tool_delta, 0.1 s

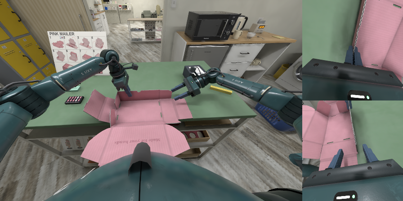R 134 381 427, -85 53 -7, -8 0 100, 60. L -120 375 421, 26 97 -2, 7 -4 -100, 3. Base. Head -4 45. Camera 1288, 0 71 70, 100 0 0

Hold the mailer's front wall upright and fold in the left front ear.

R515483526500499500500 L499500502500500500498 B500500500
